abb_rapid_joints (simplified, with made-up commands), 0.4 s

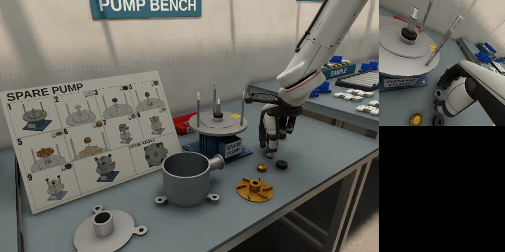R joints -18 23 136 -89 42 133, 492 12 32, -1 -1 -100, 57 -82 0, 45, tips 22 33 177, 33 99 178, 9 99 178, -14 57 93, -31 56 85. Torso joints 542. Base. Camera 215 708 426, 61 -68 -41, -75 -66 -1
MoveAbsJ [-18.0,23.0,136.2,-88.7,42.2,133.1], v10, fine, tool0;
g_MoveTo 44.6;
Set_thumb [21.6,33.5,176.5];
Set_index [33.2,99.4,178.3];
Set_middle [8.8,99.5,178.4];
Set_ring [-13.8,57.5,93.5];
Set_little [-30.6,55.6,85.1];
Set_torso [542.2];
Set_base [0.0,0.0,0.0];

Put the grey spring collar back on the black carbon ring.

MoveAbsJ [-18.1,25.1,135.8,-91.0,41.8,136.4], v30, fine, tool0;
g_MoveTo 43.2;
Set_thumb [21.5,35.9,176.5];
Set_index [33.6,96.4,178.2];
Set_middle [8.8,96.0,178.3];
Set_ring [-13.8,57.4,92.8];
Set_little [-30.3,55.6,85.1];
